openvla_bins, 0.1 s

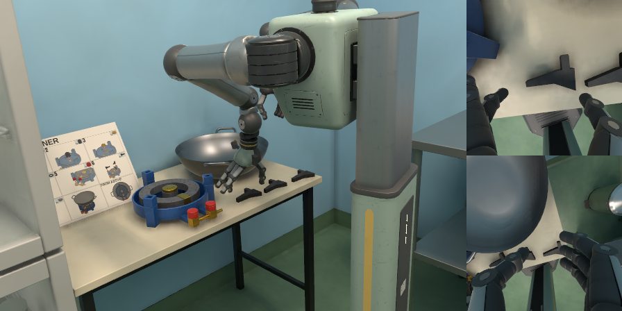R 152 -161 1834, 7 94 33, 89 -21 41, 46, tips 0 -32 145, 23 31 146, 0 31 147, -23 31 146. L 45 99 1623, -4 89 46, 88 -19 44, 108, tips 0 63 145, 23 -98 133, 0 -62 147, -23 -103 129. Base. Camera 684, -7 -94 -32

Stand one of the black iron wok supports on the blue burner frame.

128 128 129 128 128 128 93 128 128 128 128 128 128 128 128 128 128 128 128 128 129 129 128 128 128 219 128 128 128 128 126 126 128 128 128 128 128 128 128 128 128
